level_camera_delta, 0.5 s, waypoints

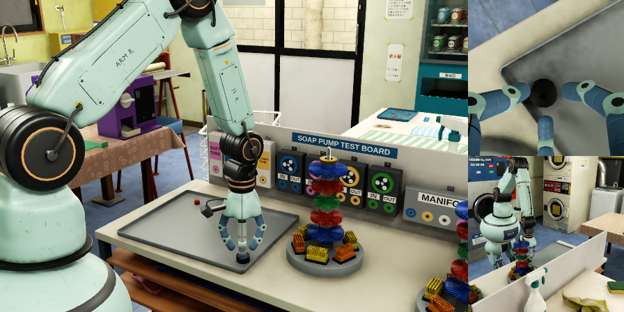R 7 571 997, -1 100 0, 0 0 100, 38, tips 0 -27 147, 23 13 147, -24 13 147. Base. Camera 1359, -1 33 95, 100 2 0

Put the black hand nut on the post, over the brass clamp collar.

R500517500500500500501t500500501i500500500m500500500 B500500500
